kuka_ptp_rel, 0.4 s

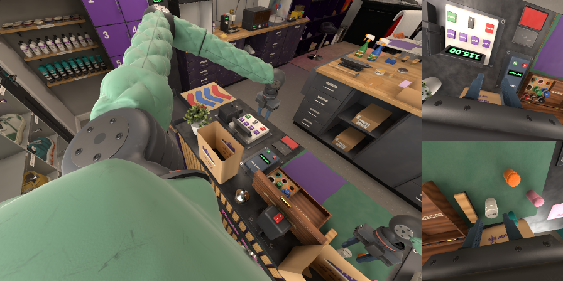R joints 79 47 -114 111 -90 71 64, 575 -202 966, -34 2 -94, -3 -100 -1, 44. L joints 105 64 -124 109 89 -68 43, 703 430 1132, 0 0 -100, 0 -100 0, 40. Torso joints 939. Base. Head 55 50. Camera 110 66 1693, 36 53 -77, 82 -57 -1

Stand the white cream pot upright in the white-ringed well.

R: PTP_REL {A1 -0.76, A2 -0.59, A3 -0.24, A4 -0.88, A5 -0.65, A6 -0.37, A7 0.07}
L: PTP_REL {A1 -0.02, A2 -0.03, A3 0.00, A4 -0.05, A5 0.03, A6 0.01, A7 -0.03}
